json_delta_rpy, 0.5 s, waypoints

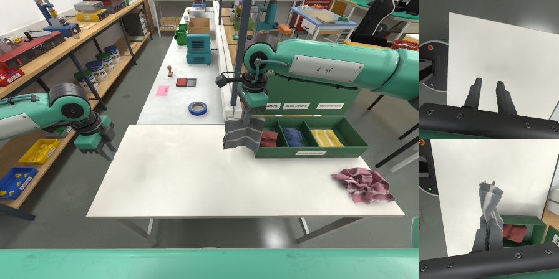R 537 -120 273, 0 0 -100, 97 23 0, 4. L 456 332 197, 1 0 -100, 100 0 1, 26. Base. Head 0 49. Camera 134 1 634, 66 0 -75, 0 -100 0

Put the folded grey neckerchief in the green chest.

{"right": {"position": {"x": 1.5, "y": -15.5, "z": 1.8}, "rotation": {"roll": 0.0, "pitch": 0.1, "yaw": -12.8}, "grip": 0.05}, "left": {"position": {"x": -0.1, "y": -0.1, "z": 0.1}}, "base": {"forward": 0.0, "left": -0.1, "turn_left": 0.0}}
